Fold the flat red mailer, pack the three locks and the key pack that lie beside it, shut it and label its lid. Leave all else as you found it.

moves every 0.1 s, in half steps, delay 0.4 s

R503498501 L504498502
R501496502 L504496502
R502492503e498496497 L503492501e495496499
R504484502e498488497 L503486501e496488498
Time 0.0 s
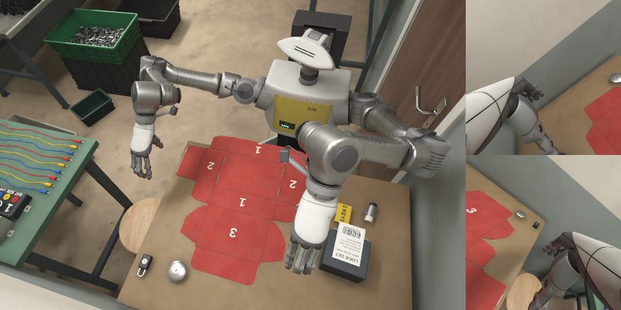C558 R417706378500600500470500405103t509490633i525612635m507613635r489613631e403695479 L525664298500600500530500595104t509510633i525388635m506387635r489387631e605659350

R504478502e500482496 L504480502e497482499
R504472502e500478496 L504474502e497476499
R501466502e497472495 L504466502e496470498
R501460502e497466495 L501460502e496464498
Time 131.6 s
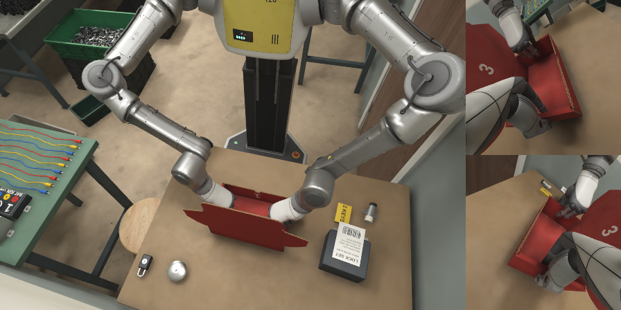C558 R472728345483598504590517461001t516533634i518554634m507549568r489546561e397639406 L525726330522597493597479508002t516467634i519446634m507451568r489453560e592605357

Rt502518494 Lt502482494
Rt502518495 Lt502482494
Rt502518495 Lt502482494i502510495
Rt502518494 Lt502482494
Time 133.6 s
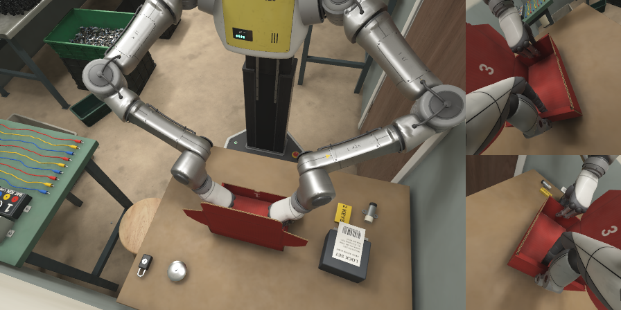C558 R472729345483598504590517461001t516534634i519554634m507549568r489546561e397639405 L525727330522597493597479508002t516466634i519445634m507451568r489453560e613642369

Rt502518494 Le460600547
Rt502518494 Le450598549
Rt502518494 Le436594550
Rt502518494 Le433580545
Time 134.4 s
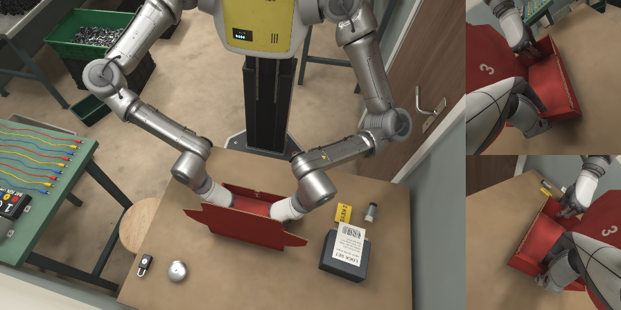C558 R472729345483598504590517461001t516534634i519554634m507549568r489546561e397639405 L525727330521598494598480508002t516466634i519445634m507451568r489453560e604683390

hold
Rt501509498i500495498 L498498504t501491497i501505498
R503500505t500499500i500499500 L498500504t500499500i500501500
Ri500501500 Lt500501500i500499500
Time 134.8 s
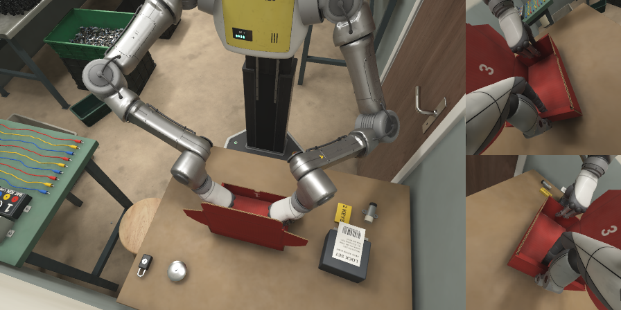C558 R472729345483598504590517461001t516534634i519554634m507549568r489546561e398639405 L525727330521597493597479508002t516466634i519445634m507451568r489453560e599689393

R502502503 L499500503
Rt500501500i500502500 L499500503i500498500
Rt500501500i500502500 Lt500499499
R502498503t500497499i500506500m500500501 Lt500503499i499494500m500500501r500500501
R504498502t499494499i498514501m500500502r500498505 L498496504t499506500i498486501m500499504r500502505
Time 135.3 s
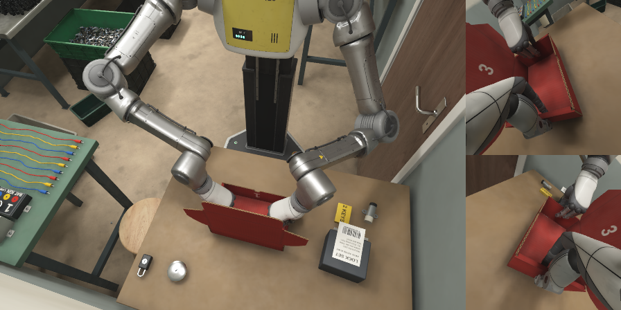C558 R472729345483598504590517461004t515531634i519554635m507549568r489546561e398640405 L525727330521597493597479508005t515469635i519445634m507451568r489453560e598689394

R504496502t498490499i498517501m500498507r500499506 L497494502t498510500i498483501m500502507r500501505
Rt498488500i498517501m500499505r500499506 Lt498511500i498483501m500502509r500501506
R501498502t498490500i499515500m499499507r500499506 L499496503t498510500i499486501m500501505r500501506
R501498502t498491500i499513500m499500506 L498496504t499509500i500487500
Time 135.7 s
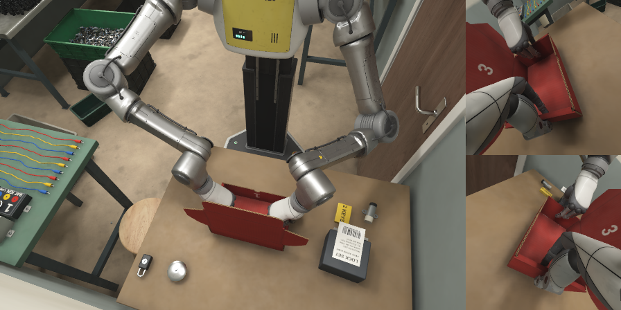C558 R473729345483598504590517461007t515529634i519557634m507549568r489546561e398640405 L525727330522597493597479508008t515471634i518443634m507451568r489453560e598689394

R502486503t499491500i500512500m500500506r500499503 L498486504t498509500i500488500m500500502r500502504
R502466503t499494500r500500502 L499468503t499506500m500501504
R499448503t499498500r500500501 L499452503t500502500
R499438503t500501500 L499442503t500499500
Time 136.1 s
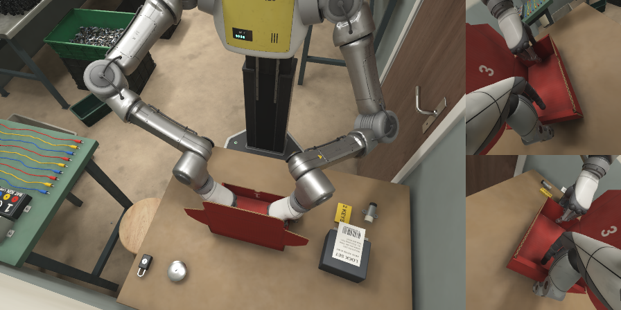C558 R473729345483598504590517461029t513517634i516577635m507547574r489544568e398640405 L524727330522597493597479508028t513482634i516422636m507453577r489455567e598689393

R497436502499504498500 L503440501499496503500t500498500
R494440506496510498500t501502500 L511446498499488505500
R485452506493518497500 L517458497497480511500t500499500
R479472508491526493500 L525472495495474515500
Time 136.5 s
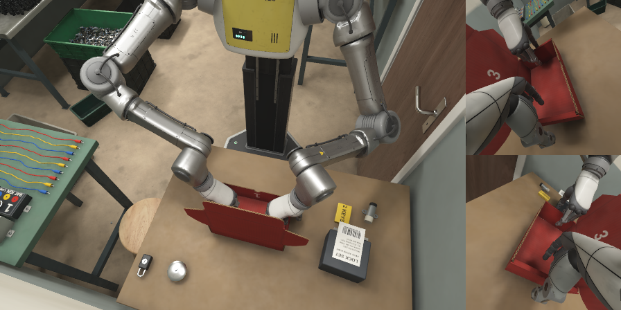C558 R474723345483598504590517461042t512509634i516589635m507547580r489544571e397636405 L524721330522597493597479508042t512490634i516411636m507453580r489457571e598687392

R476484510489532490500e465518535 L526482494496472516500
R476486510489534490500e465526539 L526484494496470516500
R475486508489534490500 L526484494494470517500
R475486508489532490500 L527484495493470516500e505524536
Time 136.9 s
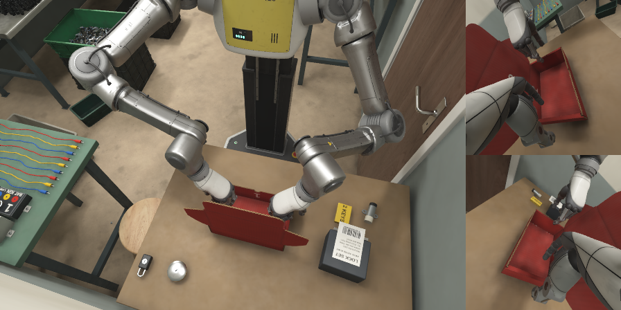C558 R472710345485599502587515453040t512511634i516589635m507547580r489544571e392630408 L526710330518598493597484516040t512489634i516411636m507453580r489457571e601685391

R476488510489532490500 L527484495495472515500e501524537
R476488510488534491500 L527484495495472515500e502522534
R476486510488534491500 L526484494495470515500
R476486510488534491500 L526484494494470517500
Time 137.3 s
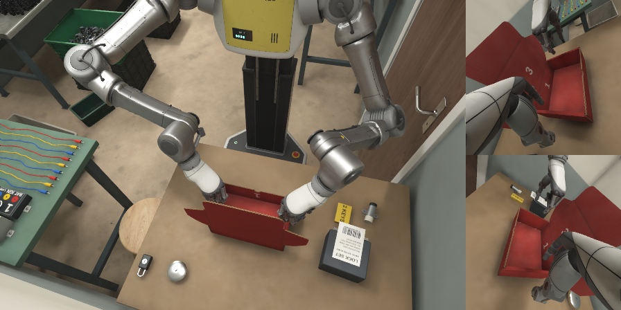C558 R467707346492600498573504432040t512512634i516589635m507547580r489544571e384636417 L532706328506600492592497538040t512488634i516411636m507453580r489457571e606689399

R475488508489534493500 L527484495493470516500
R476488510490534492500 L527486495495470515500
R477488509489532490500 L523486496495474515500
R477488509488532491500 L519488496496480512500
